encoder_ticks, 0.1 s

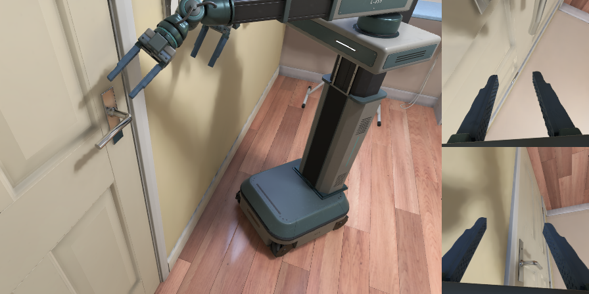R joints -16 21 21 0 -56 0, 608 -15 1166, 54 15 -83, -26 96 0, 80. L joints -3 131 131 -39 -36 84, 908 215 1252, 82 33 -46, -56 61 -56, 48. Torso joints 874. Camera 1001 853 1602, -37 -66 -65, -89 45 4
1871,21,21,2048,1416,2051,80,2015,131,131,1606,1633,3007,48,874

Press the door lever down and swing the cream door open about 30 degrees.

1871,20,20,2048,1428,2051,80,2014,130,130,1591,1640,3019,48,846
